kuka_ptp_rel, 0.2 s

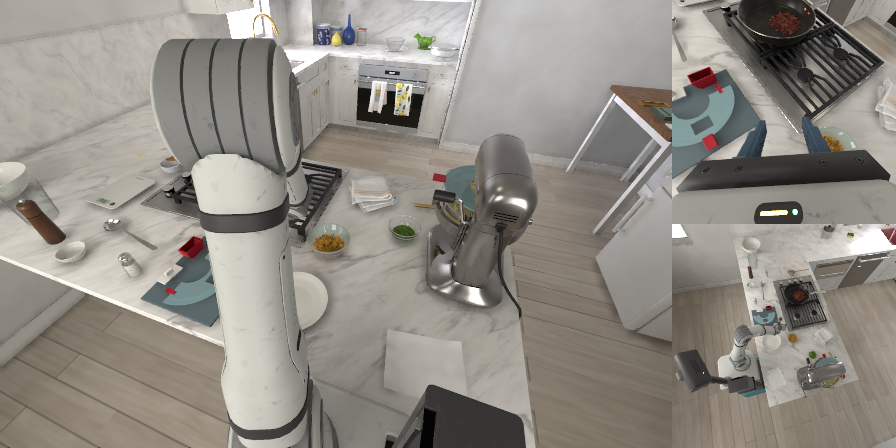R joints 68 13 130 105 18 42, 314 -457 207, 51 -47 -72, -54 -82 16, 50. Torso joints 608. Base. Head -70 42. Camera -48 72 731, 25 -70 -67, -94 -34 0

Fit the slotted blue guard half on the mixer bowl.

PTP_REL {A1 -0.59, A2 0.96, A3 1.97, A4 -0.51, A5 6.48, A6 -4.25}
